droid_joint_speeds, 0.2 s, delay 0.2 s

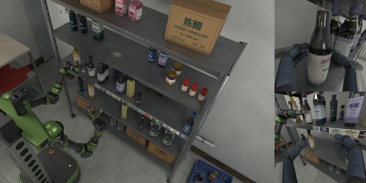R joints 36 24 138 105 -99 75, 504 -241 977, 85 52 -9, 52 -86 0, 75, tips 0 -47 146, 12 45 147, -12 45 146. L joints 3 53 86 88 -88 50, 769 47 1056, 72 -69 0, -69 -72 0, 57, tips 0 36 145, 12 -38 146, -12 -38 147. Torso joints 272. Base. Camera -324 -1060 2442, 59 32 -74, 55 -83 8

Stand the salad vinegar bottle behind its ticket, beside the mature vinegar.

[0.00, 0.00, 0.00, 0.00, 0.00, 0.00, 0.40, 0.000, 0.000, 0.000, 0.000, 0.000, 0.000, 0.000, 0.000, 0.000, 0.00, 0.04, -0.01, 0.00, 0.00, 0.02, 0.68, 0.000, 0.000, 0.000, 0.000, 0.006, -0.006, 0.000, 0.006, -0.007, 0.000, 0.000, 0.000, 0.00]
